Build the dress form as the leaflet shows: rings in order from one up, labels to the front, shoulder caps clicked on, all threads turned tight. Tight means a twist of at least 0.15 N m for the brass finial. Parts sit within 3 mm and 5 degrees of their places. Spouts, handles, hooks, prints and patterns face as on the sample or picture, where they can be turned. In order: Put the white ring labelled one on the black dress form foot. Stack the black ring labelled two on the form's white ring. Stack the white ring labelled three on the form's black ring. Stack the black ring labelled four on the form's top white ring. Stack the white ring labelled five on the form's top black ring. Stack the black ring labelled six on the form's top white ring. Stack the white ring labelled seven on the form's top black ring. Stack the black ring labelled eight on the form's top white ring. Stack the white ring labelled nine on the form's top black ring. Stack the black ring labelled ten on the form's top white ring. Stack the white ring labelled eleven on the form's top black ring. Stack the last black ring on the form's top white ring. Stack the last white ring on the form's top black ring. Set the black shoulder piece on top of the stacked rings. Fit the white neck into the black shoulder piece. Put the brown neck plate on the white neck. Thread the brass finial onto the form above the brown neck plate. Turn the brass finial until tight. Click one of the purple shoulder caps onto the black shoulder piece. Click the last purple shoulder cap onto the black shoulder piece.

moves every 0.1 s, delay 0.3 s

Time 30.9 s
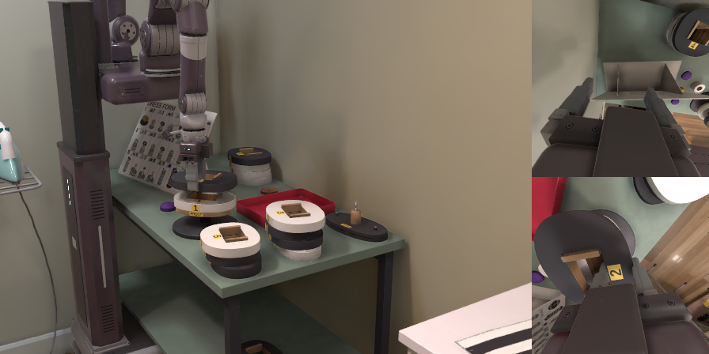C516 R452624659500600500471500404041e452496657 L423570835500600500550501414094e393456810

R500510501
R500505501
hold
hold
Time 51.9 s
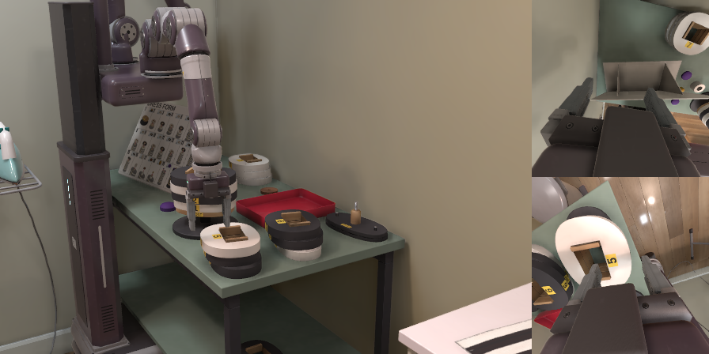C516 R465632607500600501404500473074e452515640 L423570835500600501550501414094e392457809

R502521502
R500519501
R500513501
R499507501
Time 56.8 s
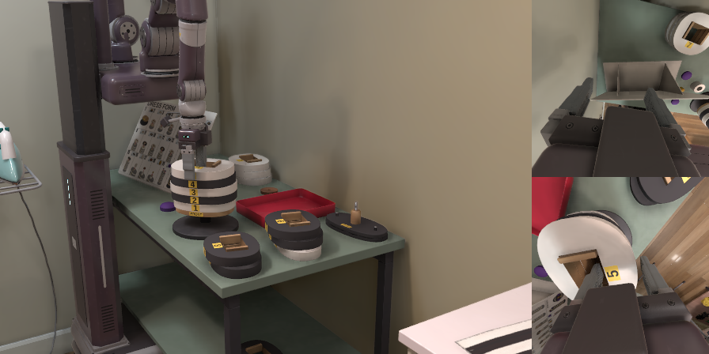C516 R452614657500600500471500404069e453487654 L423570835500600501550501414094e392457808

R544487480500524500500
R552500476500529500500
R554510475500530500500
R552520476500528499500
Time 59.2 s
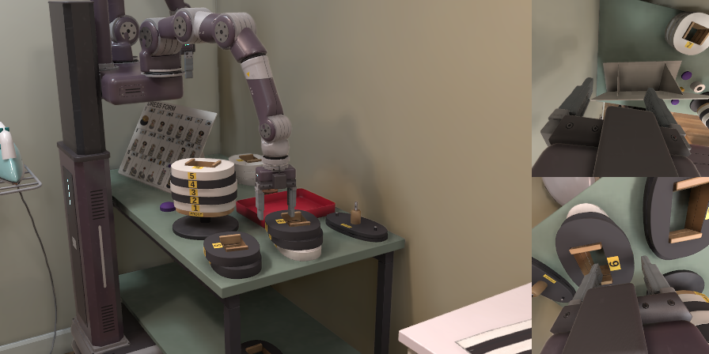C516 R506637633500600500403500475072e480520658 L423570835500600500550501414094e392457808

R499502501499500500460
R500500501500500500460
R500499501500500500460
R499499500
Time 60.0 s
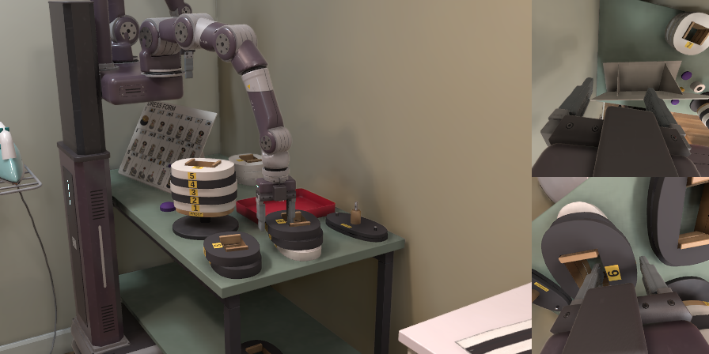C516 R506643633500600500403500475051e480526658 L423570835500600501550501414094e392457808

R499482501500500500490
R495468502500498500500
R490455504500495500500
R485447506500493500500
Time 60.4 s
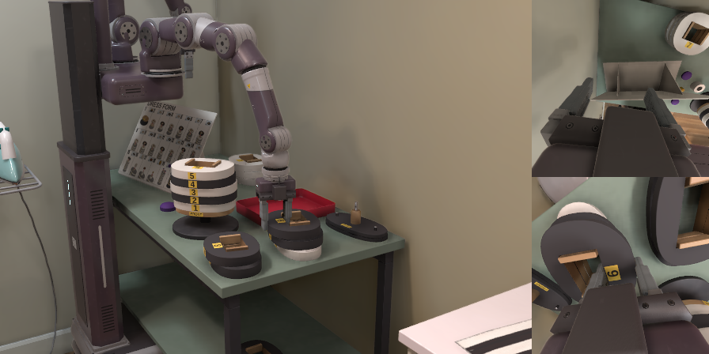C516 R505642633500600500403500475050e480525658 L423570835500600501550501414094e392457808

R481444507500491500500
R478444508501489500500
R475446510501487501500
R466457514501483501500
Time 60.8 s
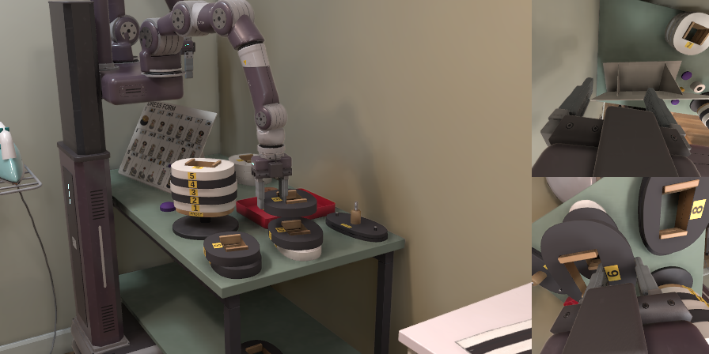C516 R502626634500600499405500469050e478507659 L423570835500600501550501414094e392457809

R456469519500477501500
R448481522500473501500
R445490525501471501500
R446494526501470501500
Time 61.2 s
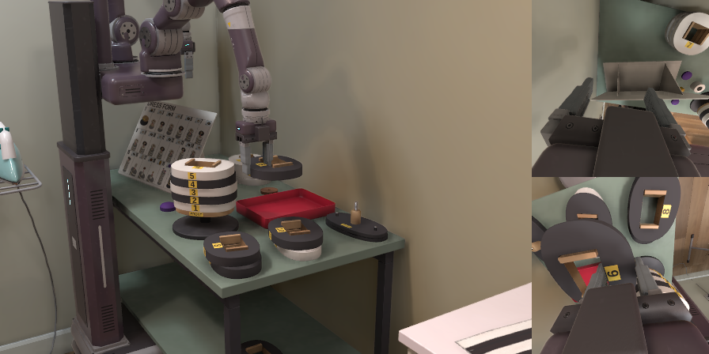C516 R491605638501600499413500451050e469486663 L423570835500600501550501414094e392457808

R448495527500470501500
R455496525500474501500
R463497522500479501500
R473497516500484501500
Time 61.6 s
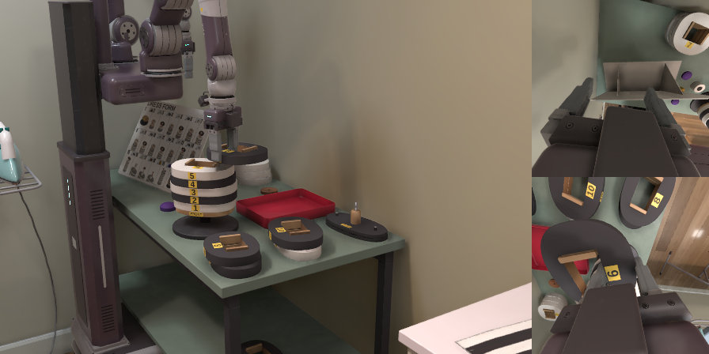C516 R470599648501600500439500420050e458475664 L423570835500600501550501414094e392457808

R482498511501490500500
R491499506501495500500
Re497500504
Re498501505
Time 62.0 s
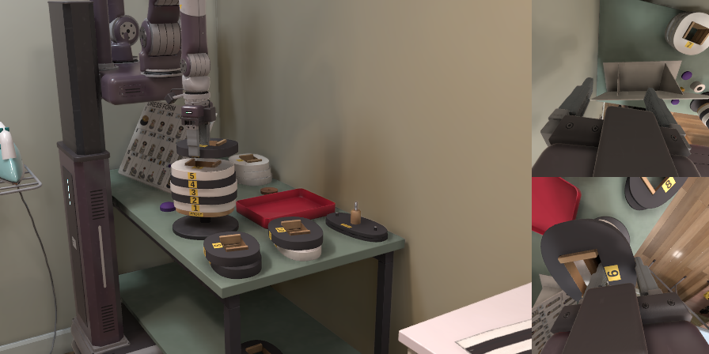C516 R454598656500600499467499405050e449472664 L423570835500600501550501414094e392457808

R500499501e499501504
Le499501500
hold
hold
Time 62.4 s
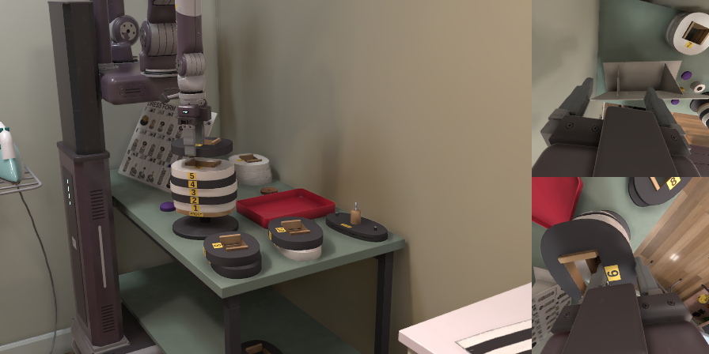C516 R452598657500600500472500404050e448472664 L423570835500600501550501414094e392457808

R499507501
R499514501
R499518501
R499517501
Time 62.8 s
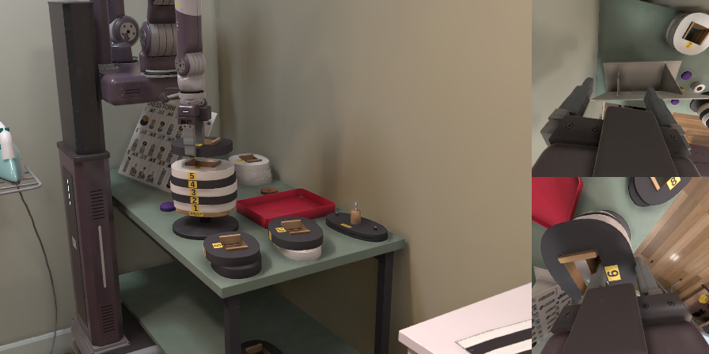C516 R452598657500600500472500404050e448472665 L423570835500600501550501414094e391457808

R499515501
R500511501
R500505501
hold
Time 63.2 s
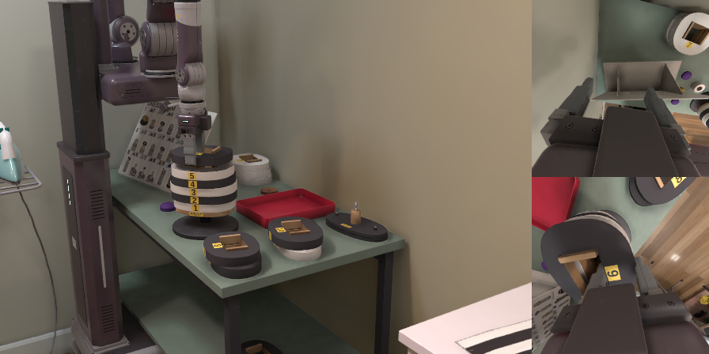C516 R452605657500600500472500404050e448479664 L423570835500600501550501414094e391457808

hold
R499501501500500500518
hold
hold
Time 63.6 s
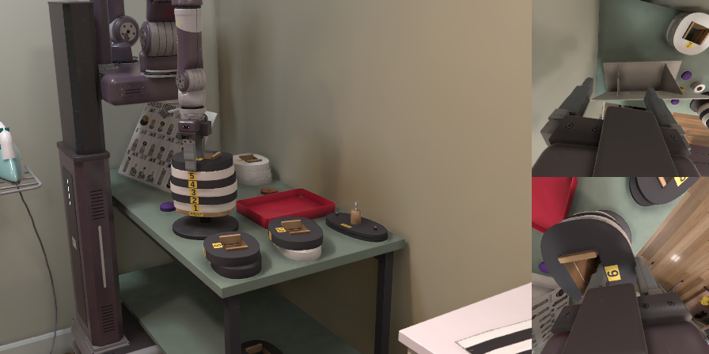C516 R452608657500600500472500404050e448482665 L423570835500600501550501414094e391457808

hold
R500497500
R500490501
R502481502
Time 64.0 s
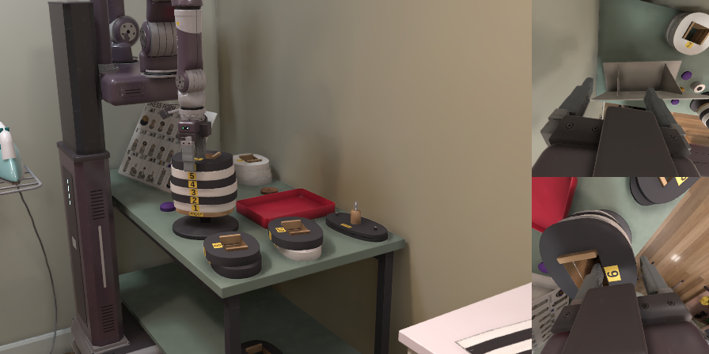C516 R451608657500600500471500404068e447482665 L423570835500600501550501414094e391457808

R511474509500502500500
R523473519500504500500
R535482531500507500500
R543493540500509500500
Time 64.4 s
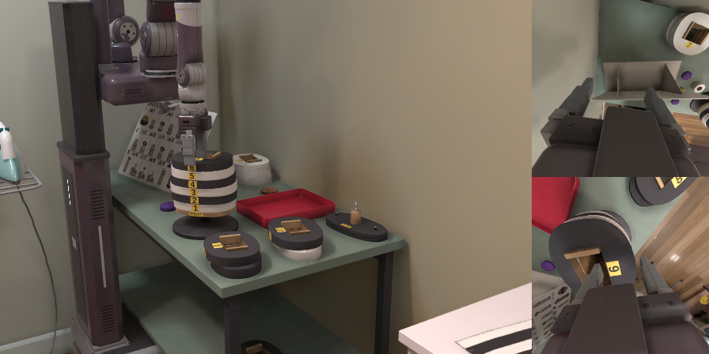C516 R452603658500600500471500404068e448478665 L423570835500600501550501414094e391457808

R545499547500510500500e535500539 Le500499500
R543502550500510500500e533503541 Le500499500
R539504553500510500500
R537505555500511499500
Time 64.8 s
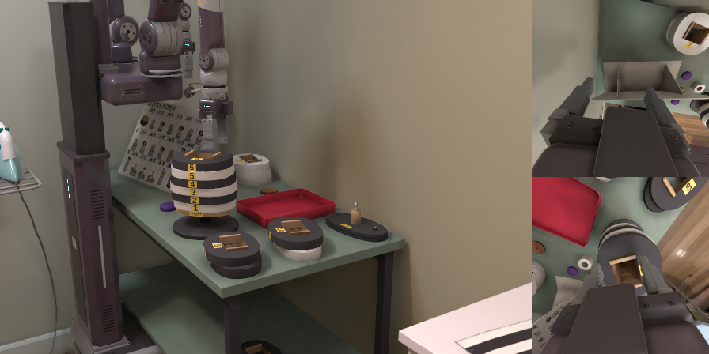C516 R468596671500600500461500408068e458470677 L423570835500600501550501414094e391457808

R533510556500511499500
R529516557500511500500
R524519559500511500500
R520520559500511500500
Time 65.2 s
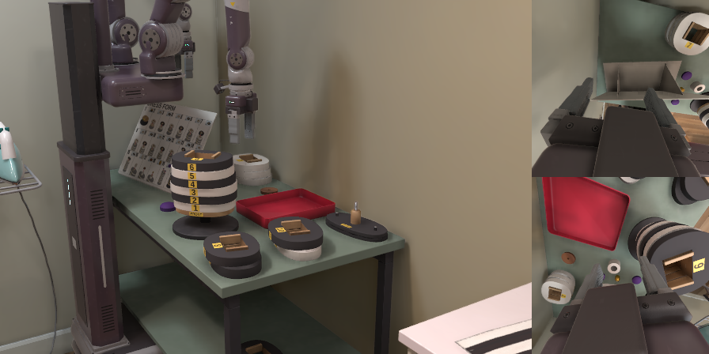C516 R484598692500600500448500415068e471472694 L423570835500600501550501414094e391457808

R514520560500512500500
R510519561500512499500
R505519562501511499500
R500519562501511499500
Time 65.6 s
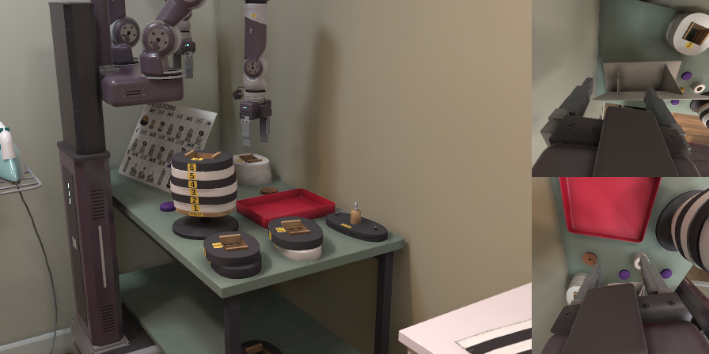C516 R492607716499600499435499424068e485480713 L423570835500600501550501414094e391457808

R494519562501511500500
R490519562501511500500
R485519561502510500500
R481518560502510500500e478521547
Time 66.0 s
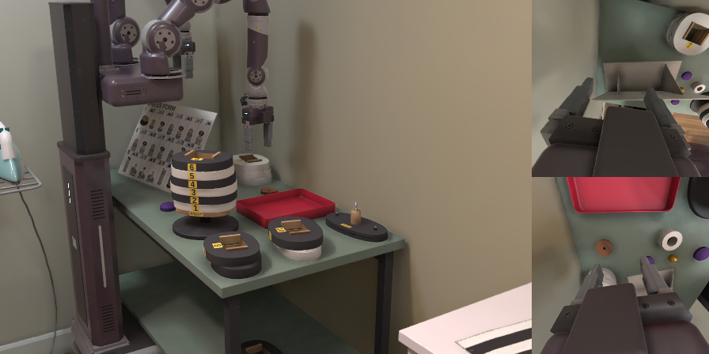C516 R492617741500600498423499436068e487489736 L423570836500600501550501414094e391457808

R477518558501510500500e477520547 Le500500500
R475517556501509500500
R476516550501508500500
R479512542501507500500
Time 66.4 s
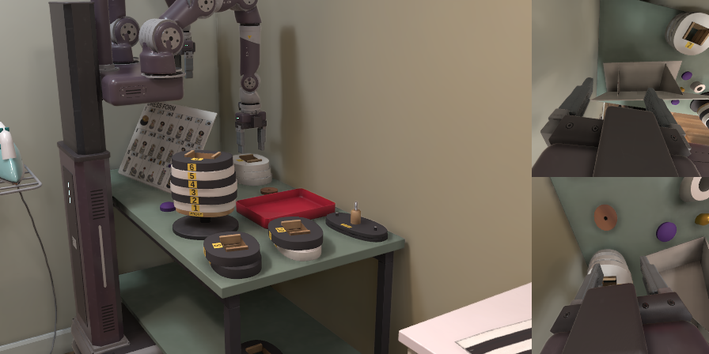C516 R485625766500600499414499448068e480498758 L423570836500600500550501414094e392457808

R484508531501505500500
R490505521
R495502511500501501500e474512478 Le500500500
R499500505e478510473
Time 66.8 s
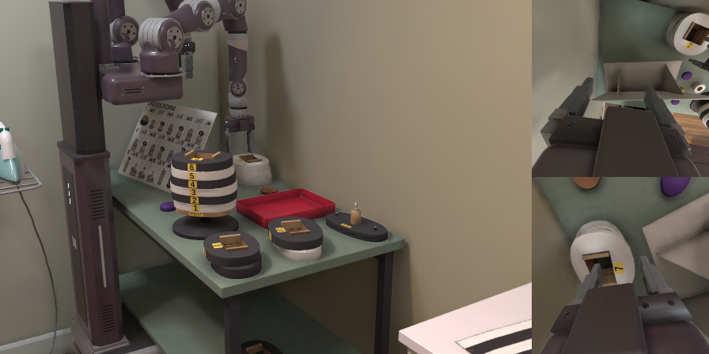C516 R475632784500600500409500458068e471505775 L423570836500600500550501414094e391457808

Re478510470
Re478508471
Re496501495
Re496502495
